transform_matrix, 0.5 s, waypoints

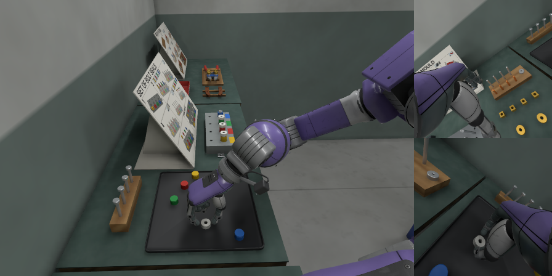R 535 -77 22, 0 0 -100, 99 10 0, 15, tips 15 26 124, 15 69 125, 7 44 74, -10 40 66. L 430 238 232, 0 0 -100, -100 0 0, 96, tips 15 12 123, 21 -106 124, 4 -106 125, -13 -107 122. Base. Camera 528 326 516, 0 -84 -54, -100 1 -1
right matrix: -0.102 0.995 0.004 0.535 0.995 0.102 0.004 -0.077 0.003 0.004 -1.000 0.022; gripper: 0.015; thumb: 0.015 0.026 0.124; index: 0.015 0.069 0.125; middle: 0.007 0.044 0.074; ring: -0.010 0.040 0.066
left matrix: 0.000 -1.000 0.000 0.430 -1.000 0.000 0.000 0.238 0.000 0.000 -1.000 0.232; gripper: 0.096; thumb: 0.015 0.012 0.123; index: 0.021 -0.106 0.124; middle: 0.004 -0.106 0.125; ring: -0.013 -0.107 0.122
base: 0.000 0.000 0.000

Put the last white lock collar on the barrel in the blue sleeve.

right matrix: -0.101 0.995 -0.002 0.535 0.995 0.101 0.007 -0.079 0.007 -0.001 -1.000 0.026; gripper: 0.000; thumb: 0.015 0.032 0.124; index: 0.015 0.062 0.125; middle: 0.006 0.044 0.074
left matrix: 0.001 -1.000 0.000 0.430 -1.000 -0.001 0.000 0.238 0.000 0.000 -1.000 0.233
